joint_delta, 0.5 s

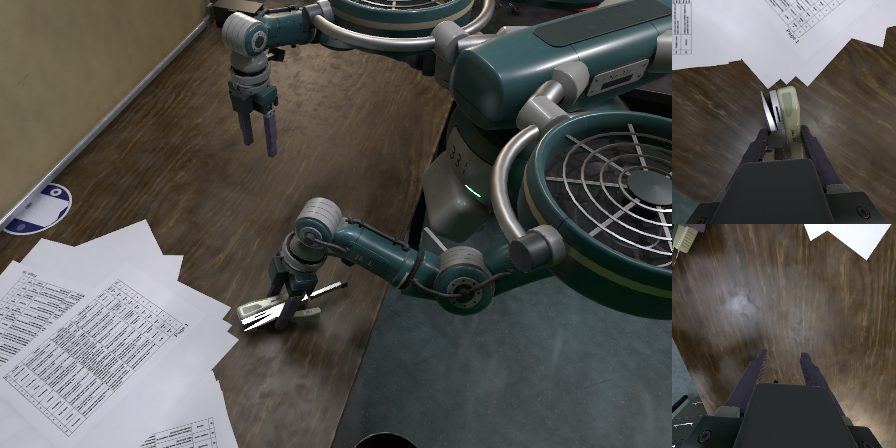R joints 87 61 -70 87 87 -107 -5, 360 -330 152, 0 -1 -100, 50 -87 1, 48. L joints 55 -12 -43 61 21 -91 39, 448 -46 33, 31 -12 -94, -12 -99 9, 46. Torso joints 445. Camera 576 462 834, -28 -60 -75, -90 43 0

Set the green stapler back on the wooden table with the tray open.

R500500500500501500500500 L528466481394491525474515
